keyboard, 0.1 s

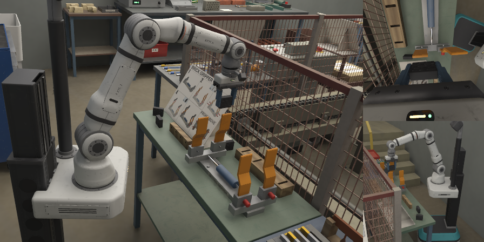R 225 552 1249, 0 100 1, -89 0 -46, 56. Base. Camera 1657, 4 46 89, 100 -9 0

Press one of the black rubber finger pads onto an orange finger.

> d5 f3 s4 x10
